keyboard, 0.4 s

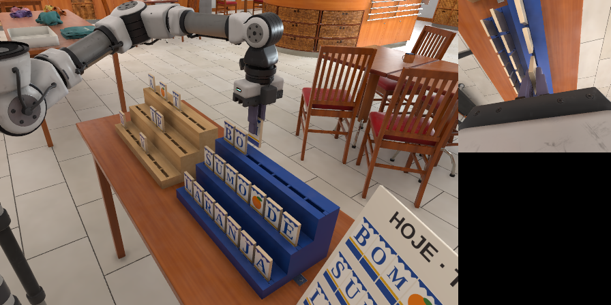R 73 345 679, 0 100 0, 82 0 57, 7. Base. Camera 592, 1 52 85, 100 -2 0

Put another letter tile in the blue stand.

> a1 f12 x7
